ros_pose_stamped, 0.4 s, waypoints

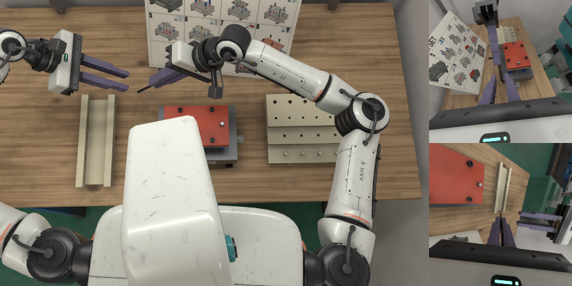R 465 137 226, -5 70 -71, -4 71 71, 5. L 454 216 246, 5 -71 -71, -100 -7 0, 24. Base. Camera 91 -22 1104, 25 1 -97, 5 -100 1
right_pose: {position: {x: 0.4650, y: 0.1374, z: 0.2257}, orientation: {x: 0.029, y: -0.924, z: -0.381, w: 0.013}}
right_gripper: {position: 0.0052}
left_pose: {position: {x: 0.4537, y: 0.2157, z: 0.2459}, orientation: {x: 0.675, y: -0.630, z: 0.280, w: 0.261}}
left_gripper: {position: 0.0237}
base: {forward: 0.0000, left: 0.0000, turn_left: 0.000}

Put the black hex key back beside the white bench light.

right_pose: {position: {x: 0.4646, y: 0.1377, z: 0.2252}, orientation: {x: 0.029, y: -0.924, z: -0.381, w: 0.014}}
right_gripper: {position: 0.0004}
left_pose: {position: {x: 0.4565, y: 0.1721, z: 0.2026}, orientation: {x: 0.674, y: -0.632, z: 0.277, w: 0.265}}
base: {forward: -0.0001, left: 0.0000, turn_left: 0.000}
